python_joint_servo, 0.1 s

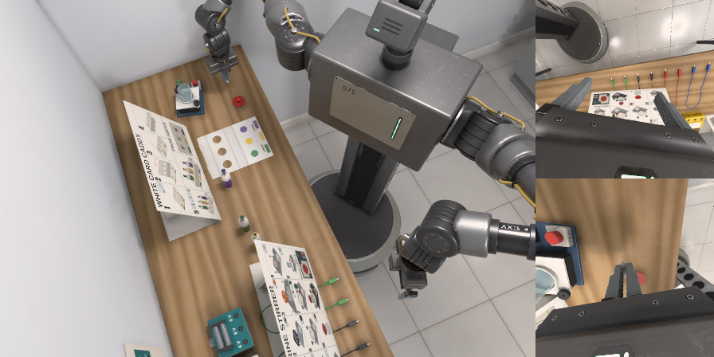R joints 84 131 -124 116 -53 -12 10, 21 -612 81, 0 0 -100, -87 49 0, 7. L joints 132 37 -124 134 -63 19 125, 399 260 327, 0 0 -100, 83 55 0, 110. Torso joints 856. Base. Camera 719 159 1338, -31 -28 -91, -57 82 -6
right.servo_j([1.459, 2.283, -2.161, 2.033, -0.923, -0.217, 0.172])
right.gripper.move(0.007)
left.servo_j([2.299, 0.648, -2.164, 2.346, -1.103, 0.328, 2.187])
left.gripper.move(0.110)
torso.move(0.856)
base.move(0.000, 0.000, 0.000)

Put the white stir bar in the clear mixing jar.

right.servo_j([1.429, 2.191, -2.028, 2.082, -1.025, -0.188, 0.438])
right.gripper.move(0.000)
left.servo_j([2.310, 0.647, -2.167, 2.345, -1.100, 0.336, 2.186])
torso.move(0.853)
